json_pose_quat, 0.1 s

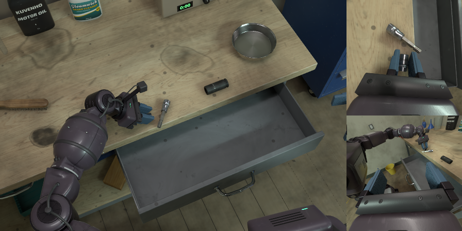R 452 -323 1131, 30 95 -7, 95 -31 -8, 94. L 767 106 931, -13 -70 -71, -98 18 1, 23. Camera 163 236 2067, 44 -16 -88, -39 -92 -3
{"right": {"position": [0.452, -0.323, 1.131], "rotation": [0.425, -0.608, -0.407, -0.533], "gripper": 0.094}, "left": {"position": [0.767, 0.106, 0.931], "rotation": [0.298, 0.592, -0.708, 0.243], "gripper": 0.023}}

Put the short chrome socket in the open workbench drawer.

{"right": {"position": [0.451, -0.323, 1.131]}, "left": {"position": [0.765, 0.106, 0.955], "gripper": 0.000}}
